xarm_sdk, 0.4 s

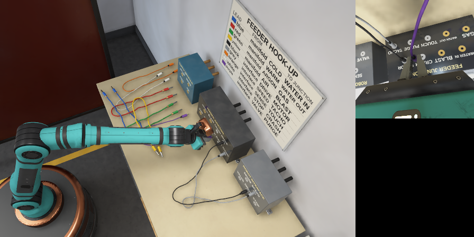R 910 -421 137, 74 -17 -65, 23 97 0, 12. Camera 373 -826 1352, 34 40 -85, 79 -62 3
arm.set_servo_cartesian([910.1, -420.6, 137.4, 179.7, 49.8, 166.6])
arm.set_gripper_position(94)

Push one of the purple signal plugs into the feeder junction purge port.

arm.set_servo_cartesian([930.7, -437.5, 60.3, 180.2, 50.1, 166.8])
arm.set_gripper_position(0)
